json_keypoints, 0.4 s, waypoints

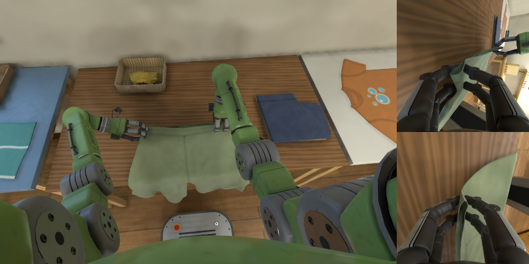R 499 -135 79, -26 1 -97, -97 1 26, 0, tips 19 -8 148, 18 7 148, -18 6 148, -18 -8 147. L 498 187 78, -1 -82 -57, -9 -57 82, 0, tips 18 5 144, 18 -11 144, -18 -8 141, -18 7 140. Base. Head -5 62. Camera 98 -5 814, 47 -4 -88, -9 -100 0
{"right": {"points": [530.4, -135.8, 194.8, 509.0, -135.1, 76.3, 489.7, -135.0, 81.5], "thumb": [18.9, -8.3, 147.7], "index": [18.4, 7.2, 147.8], "middle": [-18.4, 5.7, 147.7], "ring": [-18.4, -7.9, 147.0]}, "left": {"points": [499.7, 286.0, 146.2, 497.3, 181.7, 86.1, 499.2, 193.0, 69.7], "thumb": [17.8, 5.1, 144.3], "index": [18.4, -10.7, 144.4], "middle": [-18.4, -8.4, 141.0], "ring": [-18.4, 7.3, 140.4]}, "base": [0.0, 0.0, 0.000], "head": [-0.088, 1.082]}

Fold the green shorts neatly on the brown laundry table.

{"right": {"points": [530.6, -136.2, 195.1, 509.4, -135.6, 76.6, 490.1, -135.4, 81.7], "thumb": [18.5, 23.0, 128.1], "index": [18.4, -34.4, 117.1], "middle": [-18.4, -34.5, 116.9], "ring": [-18.4, 31.6, 119.4]}, "left": {"points": [499.8, 287.1, 147.2, 497.8, 182.7, 87.2, 499.6, 194.0, 70.8], "thumb": [18.3, -8.5, 136.2], "index": [18.4, 3.9, 137.5], "middle": [-18.4, 4.6, 134.8], "ring": [-18.4, -4.7, 134.2]}, "base": [-0.2, -0.1, 0.000]}
